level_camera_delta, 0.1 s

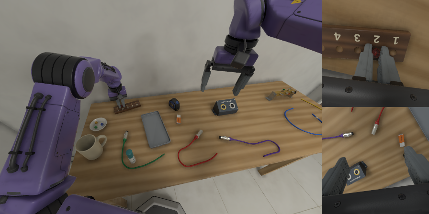R 194 238 315, 0 100 0, -98 0 21, 94. L -246 522 521, 0 100 0, -95 0 -32, 14. Base. Camera 552, 0 72 69, 100 0 0

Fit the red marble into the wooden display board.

R500500500 L503491501500500500495 B500500500
